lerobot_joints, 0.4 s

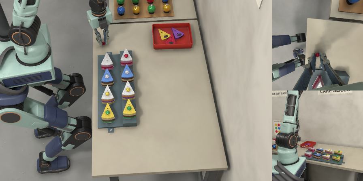R joints 17 15 33 138 -17 29 108, 335 76 30, 1 1 -100, 98 20 1, 15. Torso joints 223. Base. Camera 248 -1153 1365, 11 56 -82, 98 -21 -2
{"j1.pos": 17.1, "j2.pos": 15.4, "j3.pos": 33.2, "j4.pos": 138.3, "j5.pos": -16.8, "j6.pos": 29.4, "j7.pos": 108.2, "grip.pos": 11, "t1.pos": 222.9, "forward.pos": 0.0, "left.pos": 0.0, "turn_left.pos": 0.0}

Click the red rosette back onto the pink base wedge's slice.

{"j1.pos": 26.9, "j2.pos": 4.3, "j3.pos": 36.3, "j4.pos": 136.4, "j5.pos": -3.5, "j6.pos": 39.8, "j7.pos": 90.3, "grip.pos": 0, "t1.pos": 222.9, "forward.pos": -0.1, "left.pos": 0.0, "turn_left.pos": 0.0}
